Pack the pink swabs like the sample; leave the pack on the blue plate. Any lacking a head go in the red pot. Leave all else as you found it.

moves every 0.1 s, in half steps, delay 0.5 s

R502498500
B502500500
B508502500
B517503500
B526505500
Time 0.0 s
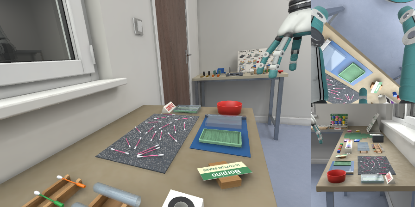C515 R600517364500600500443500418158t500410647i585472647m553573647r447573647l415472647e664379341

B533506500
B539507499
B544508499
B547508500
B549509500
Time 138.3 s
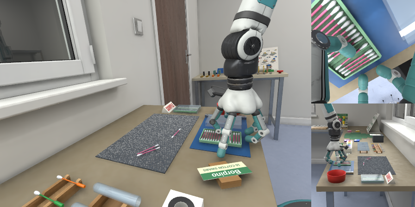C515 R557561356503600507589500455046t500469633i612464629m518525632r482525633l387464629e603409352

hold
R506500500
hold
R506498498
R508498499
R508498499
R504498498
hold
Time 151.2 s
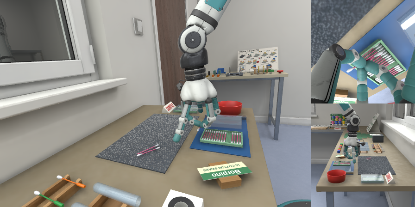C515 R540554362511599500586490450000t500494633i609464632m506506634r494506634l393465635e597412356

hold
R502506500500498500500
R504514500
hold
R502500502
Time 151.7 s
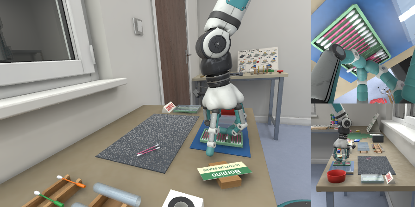C515 R550558357518598501588485455000t500494633i609464632m506506634r494506634l393465635e597412354

R502498502i501500500
hold
Rt500501499m498499499r503499499l496499497
Ri499500501m499500500r501500500l499500499
Rt500499500i500500499m500501500r500501500l499500500
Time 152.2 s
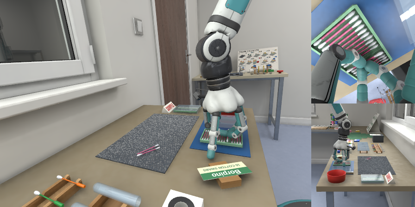C515 R550560357518598501588484456000t500494633i609464632m506506634r494506634l393465635e596413354

Ri499500500r499501500
Rt500497500i501500499m501502499r499502499l497499498
Rt500494500i502499498m502504499r498504499l496499496
Rt500491499i503499498m503507498r497507498l495499496
Rt500489499m505508499r496509499
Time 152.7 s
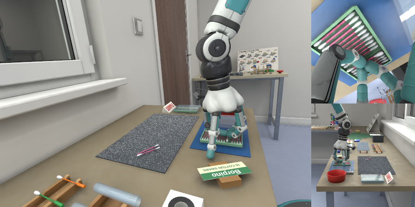C515 R550560357518598501588485456001t500494633i610464632m507507635r493506634l393465635e596413354

Rt500491500i502500499m504507500r496507500
Rm503504500l497499497
Rt500498500m501502500
Rl498499498
Rl497499497
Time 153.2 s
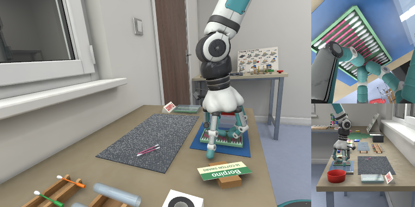C515 R550560357518598501588485456010t500488633i611464631m508510633r491510633l392465634e596413354

R502494500
R502490500l499499498
R502484500l498499498
R500480500
R488482499500504502500l498499498
R468488497500510502500
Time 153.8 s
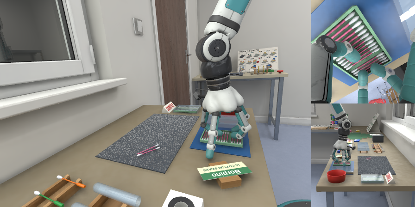C515 R550560357518598501588485456026t500479633i612464630m512517633r488517633l388464630e596413354

R438492495500520506500
R410494491499530508500
R391494489501536510500
R379496488503538512500
R377498488503540512500
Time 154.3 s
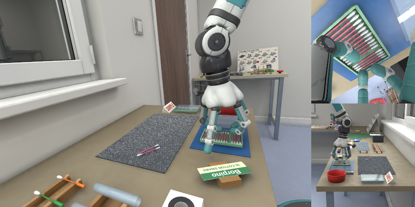C515 R548556357517599500588485454026t500479633i612464630m512517633r488517633l387463629e597412354

R379502486503540512500
R387506487503536510500
R400512490503532510500
R430522494503524508500
R458526497502514506500
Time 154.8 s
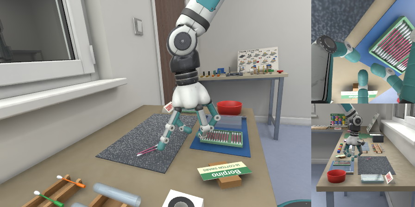C515 R523555354510600498573492432026t500479633i612464630m512517633r488517633l387463629e588419354

R482516497
hold
hold
hold
R502498502
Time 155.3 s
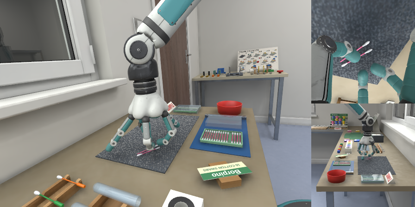C515 R493559351501600500547499412026t500479633i612464630m512517633r488517633l387463629e574436352

hold
hold
R502496502
hold
hold
hold
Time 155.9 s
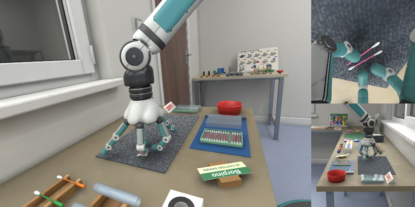C515 R491561351500600499546500411026t500479633i612464630m512517633r488517633l387463629e573437352

R502508500502502500500
R502518502502504500500
R502514500
hold
hold
Rr500501500
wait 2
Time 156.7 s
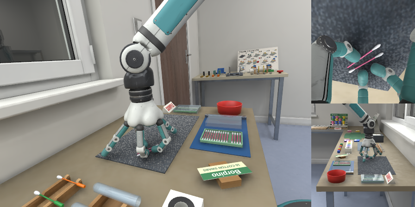C515 R491563351500600500544500410026t500479633i612464630m512517633r488517633l387463629e572438352

R504500498
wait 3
Rt500503500m498498500r502498500
Rt500505500m497496500r503496500
hold
Rt500504500m497496500r502496500
Rt500504500m497496500r502496500
Rt500504501r502496501
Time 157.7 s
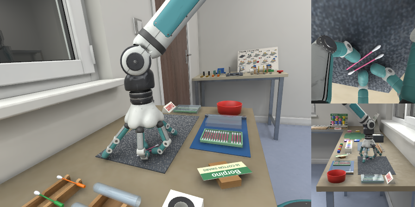C515 R491563351500600500544500410025t500480632i612464630m512516632r488517632l387463629e572438352

Rt500504501m498497501r503497501
Rt500505500m498497500r503497500
Rt500505500m497496500r503496500
Rt500505500m497496500r503496500
Rt500501500m499500500r501500500
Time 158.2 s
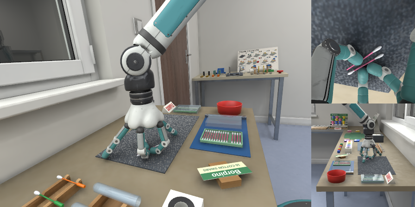C515 R491563351500600500544500410010t500487632i612464630m508510632r492511632l387463629e572438352

Rt500500499m499500499r501500499l501501501
R502502500510500505500i499500500r501500498
R504498498525500512500m499500499l502501502
R504494498527500514500i499500500l502501502
hold
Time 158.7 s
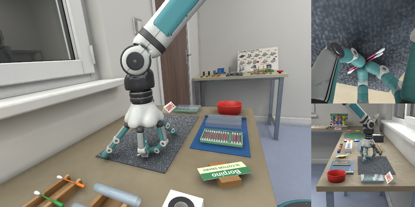C515 R491563351500600500544500410003t500492634i612464630m507508634r493508634l387463629e572438352

R500496500504500502500
Rt500501500i506498495m498500500r501500500l497499497
Rt500505500m496497500r503497500l497499497
Rm496496501
Rm496495501r504496501
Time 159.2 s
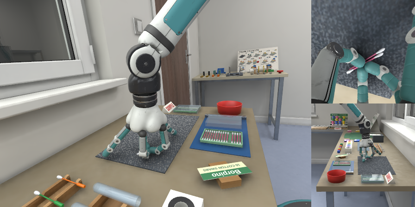C515 R491563351492599515544517412004t500491632i607465634m507508632r493508632l390464632e574435347

Rt500501499m498499498r502499498
Ri501500499l502500501
Rl502501502
Ri499500500l502501502
Rl502500502
